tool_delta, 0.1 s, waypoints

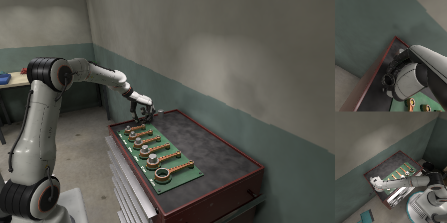R -155 537 1083, -1 100 0, 87 1 49, 37, tips 22 38 176, 33 95 178, 9 96 178, -14 57 89, -30 56 79. Base. Camera 562, -1 41 91, 100 1 0

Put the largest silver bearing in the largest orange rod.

R500501498499499500485t501510498i499494499m500494498r500501494l500501496
